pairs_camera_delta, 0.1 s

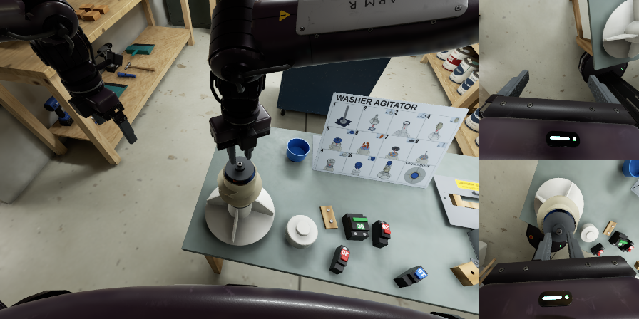R 1 -8 511, 0 58 82, 92 -32 22, 28. L -315 -79 559, 0 58 82, 84 44 -31, 110. Base. Camera 1464, 0 -58 -81

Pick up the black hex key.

R: position x=-1 y=+0 z=+0 | L: position x=-1 y=+0 z=+0 rotation rx=+0.0 ry=+0.0 rz=+0.0 | base forward=+0 left=-5 turn_left=+0.0
